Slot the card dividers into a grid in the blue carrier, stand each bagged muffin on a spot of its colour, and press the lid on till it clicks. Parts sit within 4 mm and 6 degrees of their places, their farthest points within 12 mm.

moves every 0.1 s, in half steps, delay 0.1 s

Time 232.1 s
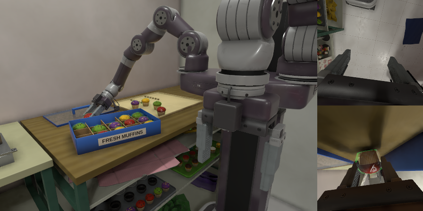C515 R409581474445558440574500433051e481496486 L526551318500600501571500430094e560441350

R503502499
R502504501
R502504501
R504506500
R503496499
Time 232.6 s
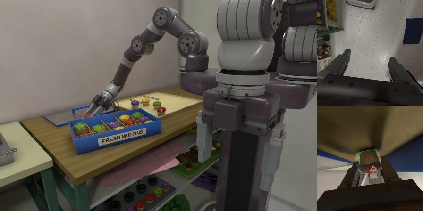C515 R409582474445558440574501433051e480497486 L526551318500600501571500430094e560441350

hold
hold
hold
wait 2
R503498499500500500515
hold
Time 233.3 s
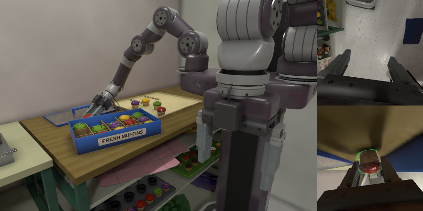C515 R409582474445559440574500433051e480496486 L526551318500600501571500430094e560441350

hold
hold
hold
hold
R502496501501502498500
R502494501506508494500
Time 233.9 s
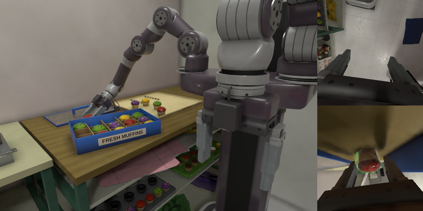C515 R409582474445559440574500432066e480496486 L526551318500600501571500430094e560441350

R503490502512518488500
R503486502516528482500
R505484503520536475500
R504482505522542469500
R504480505521546466500
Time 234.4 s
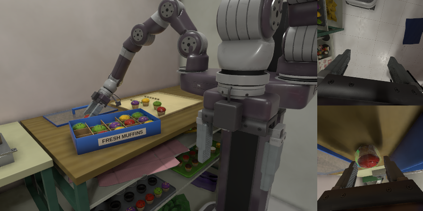C515 R409579475445574462556499417066e482486480 L526551318500600501571500430094e560441350

R504480505518546462500
R504480505517546461500
R504482505512540465500
R503482502507536469500
R505484499503534472500
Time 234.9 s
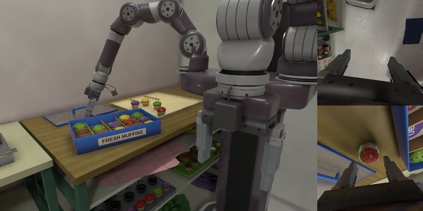C515 R410575476463593492519499402066e472467471 L526551318500600501571500429094e560441350

R505484499503536469500
R508484502502540466500
R507484507501538468500
R507484504497534470500
R504486500496528476500
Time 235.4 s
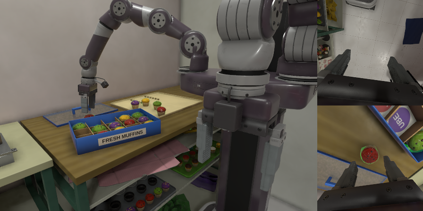C515 R411571477490599501486500401066e463462467 L526551318500600501571500430094e560441350

R504490500498520485500
R504494500498510492500
hold
hold
hold
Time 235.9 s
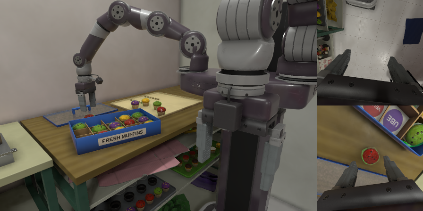C515 R411569477500600500474500403066e461465467 L526551318500600501571500430094e560441350

R500512500500500500497
R500528500
R501540498
R500544500502500501497
R503540499
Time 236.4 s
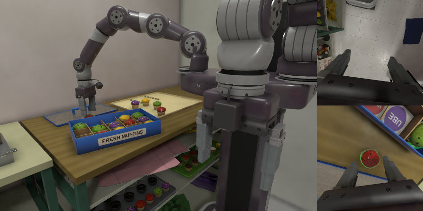C515 R411576477501600500474500403060e460470468 L526551318500600501571500430094e560441350

R503530499
R503514499
R504504500
hold
hold
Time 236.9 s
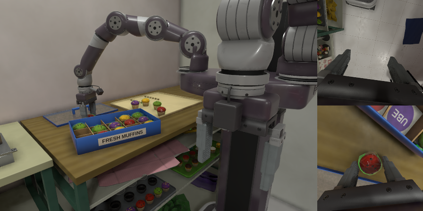C515 R411582477500600500474501403060e458475468 L526551318500600501571500430094e560441350

R503498499499500502497
hold
R502496501500500500497
R502496501500500500497
R503498499500500500497
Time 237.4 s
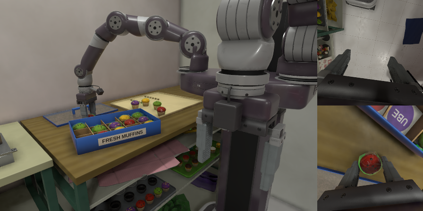C515 R411582477500600500474500403054e458475468 L526551318500600501571500430094e560441350

R503498499500500500497
R503498499500500500497
hold
R503498499500500500497
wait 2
R502478501
R502456501
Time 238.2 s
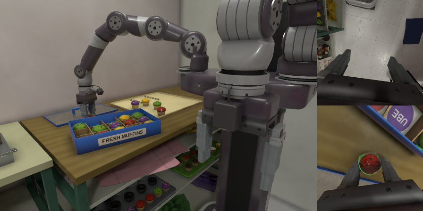C515 R411582476500600500474500403052e458475468 L526551318500600501571500430094e560441350

R502434501
R507422497500504500500
R524424487500516500500
R545436476500532500500
R569460465500548500500
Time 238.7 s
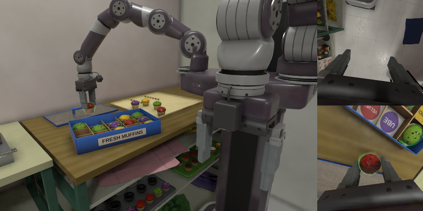C515 R414565475500600500467500406052e463462466 L526551318500600501571500430094e560441350

R584482455500560500500
R586496454498562499500
R578500461498556499500
R566504465499546497500
R555508471499538497500
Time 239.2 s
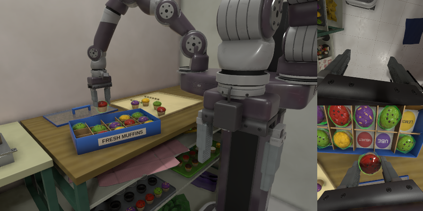C515 R433562464499600500425499434052e472448461 L526551318500600501571500430094e560441350

R541512478500530500500
R530514485500522500500
R517508492
hold
hold
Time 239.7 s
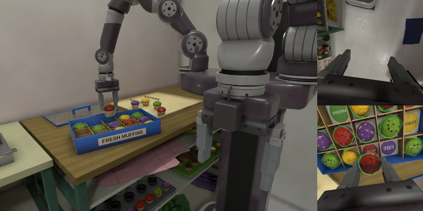C515 R441565460500600500413500450052e474447458 L526551318500600501571500430094e560441350

hold
R503516499
R503536499
R503548499
R502548501
R503540499
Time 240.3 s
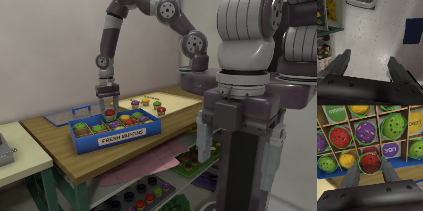C515 R441572460500600500414500450052e470452458 L526551318500600501571500430094e560441350

R503528499
R503512499
hold
hold
hold
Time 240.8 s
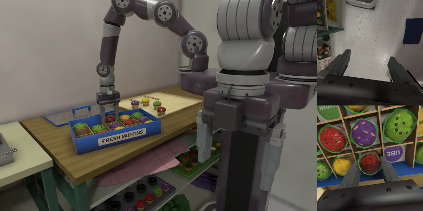C515 R441579459500600500414500450052e467457458 L526551318500600501571500430094e560441350

R503498502500500500504
hold
hold
hold
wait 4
R500500500
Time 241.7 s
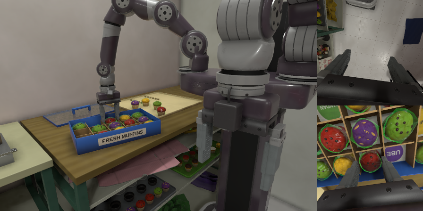C515 R441579460500600500414500450056e467457458 L526551318500600501571500430094e560441350

hold
hold
R502478501
R502456504
R507440511
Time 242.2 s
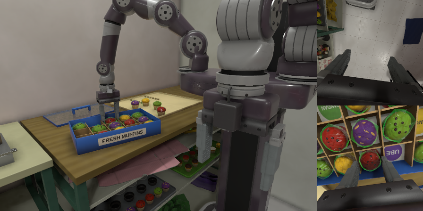C515 R441576460500600500414500450056e467456458 L526551318500600501571500430094e560441350

R514436527500496500500
R527452563500490500500
R541480598500484500500
R549496619500480500500
R551502625501480498500
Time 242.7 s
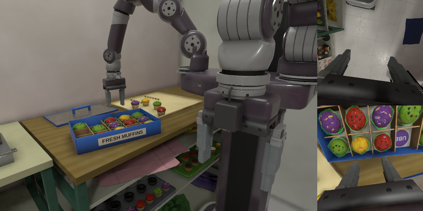C515 R447565475499600499418499442056e476446466 L526551318500600501571500430094e560441350

R552504626501480498500
R553504624501480498500
R554504627503480499500
R555504629503478499500
R554504627502478501500
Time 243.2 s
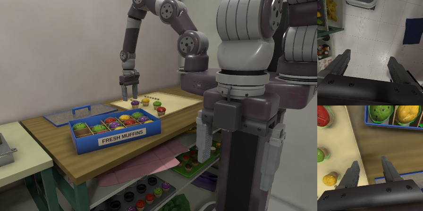C515 R460567508500600499431499428056e484447488 L526551318500600501571500430094e560441350

R553504624502480501500
R550506617503482499500
R547506611503482499500
R540504592503484499500
R533502576503488499500
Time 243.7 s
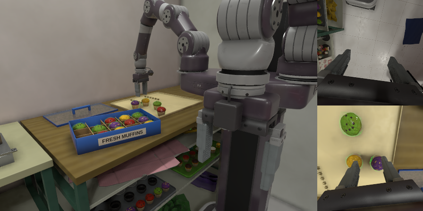C515 R473568539499600499444499417056e495453506 L526551318500600501571500430094e560441350

R526500558503492499500
R517500541503494499500
R511500521
hold
R502500501500500500500
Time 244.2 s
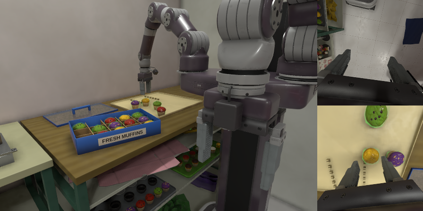C515 R478568550500600500449500414056e499457513 L526551318500600501571500430094e560441350

R501498498
R501498498
hold
hold
hold
R501498498
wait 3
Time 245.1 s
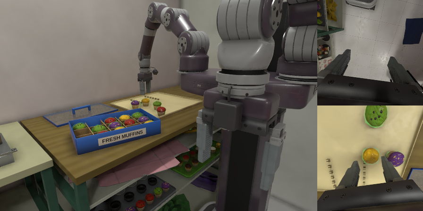C515 R477568550500600500449500414056e499457513 L526551318500600500571500430094e560441350

R501512498500500500504
R499528497
R499540497
R499544497
R502540497
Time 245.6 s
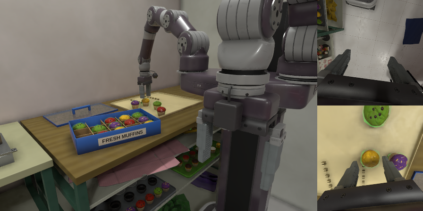C515 R477575550500600500449500414060e498461514 L526551318500600501571500430094e560441350

R501532498
R501516498
hold
R503498499
R503498499
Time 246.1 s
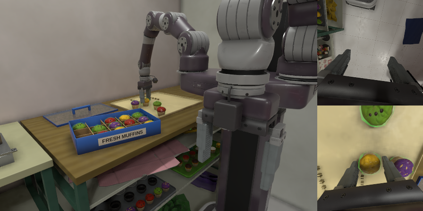C515 R477581549500600500449500414060e497466516 L526551318500600501571500430094e560441350

R503498499500500500497
hold
R500498500500500500497
hold
R501498498502500501497
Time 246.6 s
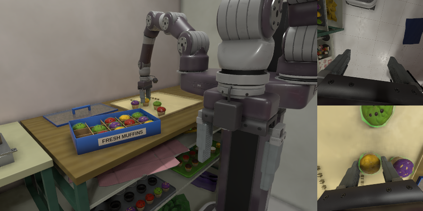C515 R477581549500600500449500414054e497467516 L526551318500600500571500430094e560441350

hold
R503498499500500500497
hold
hold
hold
R501478498
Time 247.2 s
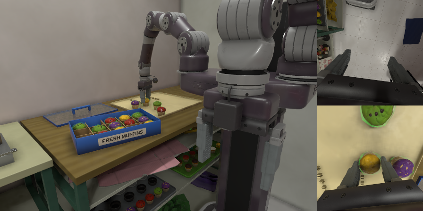C515 R477581549500600500449500414052e497466516 L526551318500600500571500430094e560441350

R501456498
R500434500
R500424496500498500500
R489430472500492500500
R475444445500486500500
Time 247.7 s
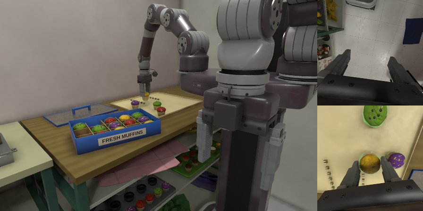C515 R477569549500600500450500414052e499457512 L526551318500600500571500430094e560441350

R462466416498480499500
R453486396498474499500
R448496386500472500500
R448498386499472502500
R449498384497472501500
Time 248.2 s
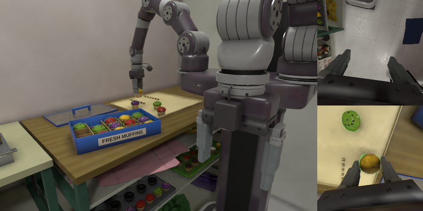C515 R466561527500600501467501406052e493447498 L526551318500600500571500430094e560441350

R450500385498472499500
R449500384498472499500
R449500384499470502500
R449498384499472502500
R449498384497472501500
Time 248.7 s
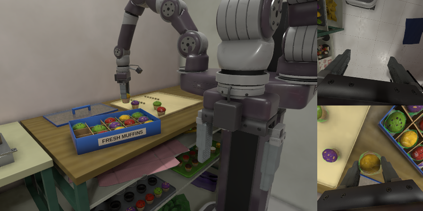C515 R452562497501600501492501400052e483445480 L526551318500600500571500430094e560441350

R449498387497472501500
R448498386497472501500
R447498383497472501500
R450500385497472501500
R449500384499470502500
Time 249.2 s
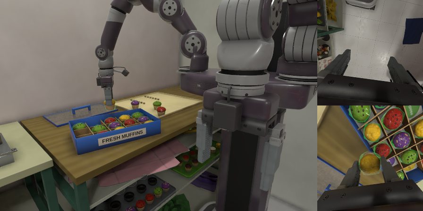C515 R438561467501600501517501402052e475446462 L526551318500600500571500430094e560441350

R449498387499472502500
R452500394497474501500
R459502407497476501500
R465506420498480503500
R471510436498484503500
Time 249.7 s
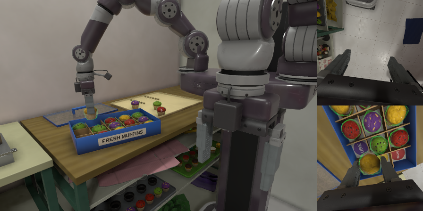C515 R425562439501600501541501409052e470453445 L526551318500600500571500430094e560441350

R478512451497488501500
R485512467497492501500
R494508482499496502500
hold
R503498499
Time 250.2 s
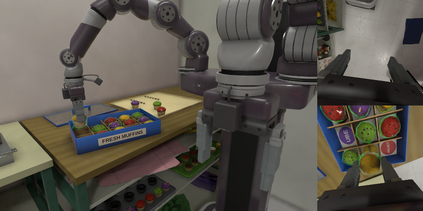C515 R419565428500600500549500413052e467458439 L526551318500600501571500430094e561441350

hold
hold
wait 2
R503496502
hold
hold
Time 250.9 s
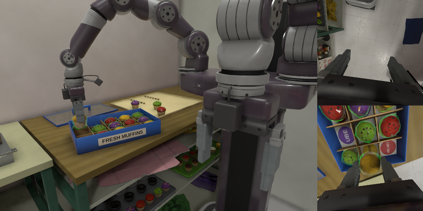C515 R419565428500600500549500413052e467458439 L526551318500600501571500430094e560441350

hold
R502516501
R503536502
R504548500
R503550499
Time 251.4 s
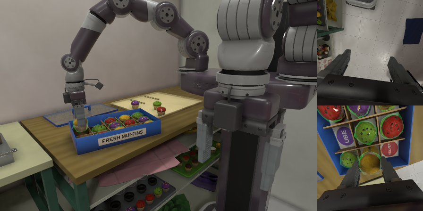C515 R420570428500600500549500413052e465461438 L526551318500600501571500430094e560441350

R503540499
R503528502
R502512501
hold
hold
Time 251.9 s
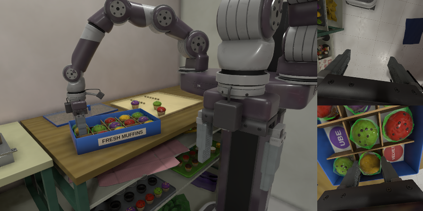C515 R419579428500600500549500413052e463468438 L526551318500600501571500430094e560441350

hold
R503500499500500500504
hold
hold
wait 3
R503480499
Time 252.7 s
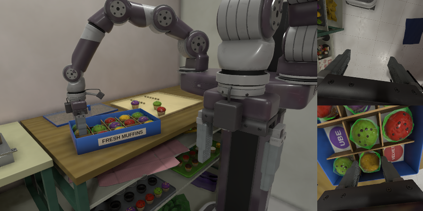C515 R419579428500600500549500413056e463468438 L526551318500600501571500430094e560441350

R503456502
R510436511500502500500
R520434524500506500500
R543452557500516500500
R565476586501526498500
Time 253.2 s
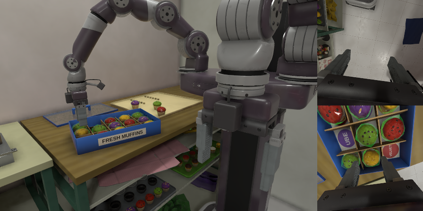C515 R421568430499600500548500412056e467459440 L526551318500600501571500430094e560441350

R577492603501530498500
R581500608500532500500e520462564 Le500502500
R583502609500532500500
R585502610501534498500
R585502610501534498500
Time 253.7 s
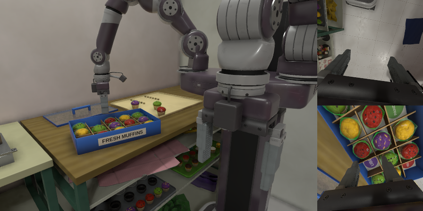C515 R440565456499600499523500403056e473447455 L526551318500600501571500430094e561441350

R585502610501532498500
R584502612503532499500
R583502609503532499500
R585502610503532499500
R585502610501532498500
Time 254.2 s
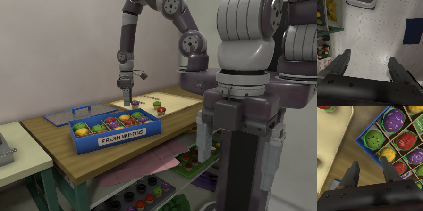C515 R462567484499600499494499400056e483444476 L526551318500600501571500430094e560441350

R584502612501532498500
R583502609503532499500
R579504605503532499500
R574502594501528498500
R563502581502524497500
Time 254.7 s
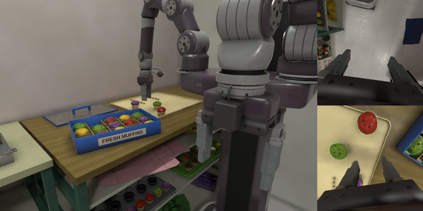C515 R483568513499600499465499406056e497445497 L526551318500600501571500430094e560442350

R553502567504520498500
R539500552503514499500
R529500537501510498500
R515500521501506498500
hold
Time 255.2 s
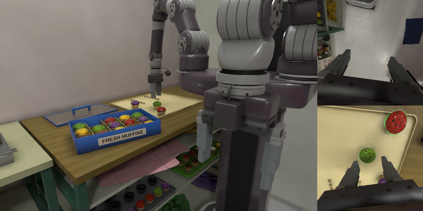C515 R495568528500600499451499413056e507447506 L526551318500600501571500430094e560441350

R502498501
hold
hold
hold
R503512499502500501504
